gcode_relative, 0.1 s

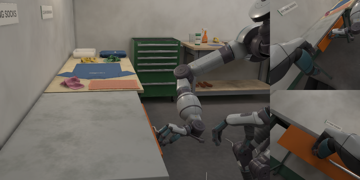R 757 146 717, 80 20 -56, 55 15 83, 0, tips 21 50 153, 30 65 154, 6 60 151. L 567 507 903, 17 -12 -98, -80 57 -20, 64, tips 21 -16 153, 30 -100 155, 6 -100 155. Base. Camera 1049 1321 1394, -13 -94 -30, -99 13 1

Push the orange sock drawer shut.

T1 G91 G1 X3.4 Y0.0 Z-0.1
T2 G91 G1 X0.0 Y0.0 Z0.0 A0.0 B0.0 C0.0 S63.9
